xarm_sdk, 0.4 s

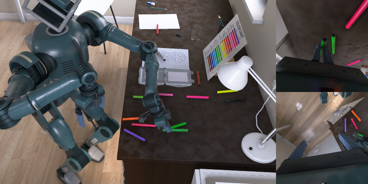R 400 -221 1064, -1 -1 -100, 0 100 -1, 110. L 600 72 810, 38 23 -90, -53 85 0, 12. Base. Camera 972 -772 1937, -39 60 -70, 83 55 1
right.set_servo_cartesian([400.3, -221.5, 1063.8, -179.6, -0.5, 180.0])
right.set_gripper_position(850)
left.set_servo_cartesian([600.2, 71.6, 809.8, -179.8, 26.1, -148.1])
left.set_gripper_position(89)
base.move(0.0, 0.0, 0.0)

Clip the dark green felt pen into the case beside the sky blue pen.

right.set_servo_cartesian([400.2, -221.3, 1064.0, -179.6, -0.5, 180.0])
left.set_servo_cartesian([543.8, 145.8, 836.2, -179.7, 25.8, -165.4])
left.set_gripper_position(51)
